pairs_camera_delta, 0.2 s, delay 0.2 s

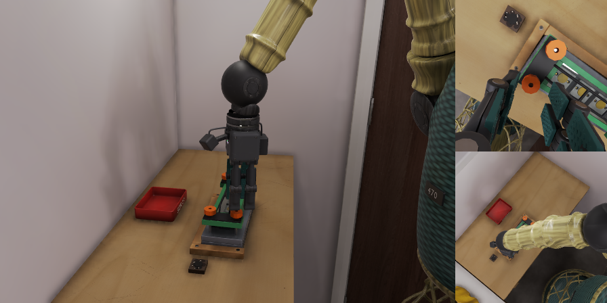R 26 91 815, -2 94 33, -13 -33 93, 39. Camera 1364, 1 -94 -34

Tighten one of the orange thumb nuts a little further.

position x=+15 y=+2 z=+1 rotation rx=-0.2 ry=+2.1 rz=+0.3
